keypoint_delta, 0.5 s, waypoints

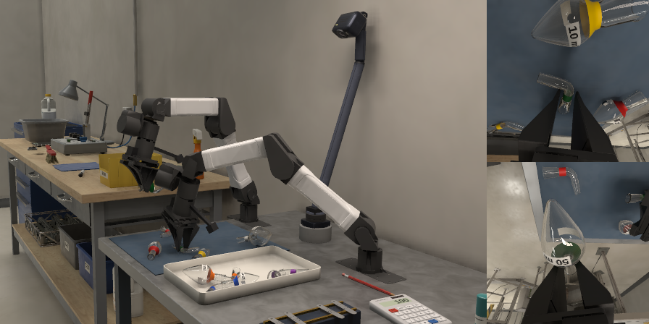R -297 318 1638, -25 95 -17, 70 6 -71, 18. L -171 464 1506, -25 94 21, -79 -8 -60, 23. Camera 1331, 0 14 99, 100 -1 0

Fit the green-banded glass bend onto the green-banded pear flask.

R500500500503500497497500503 L500501500511500511486498492
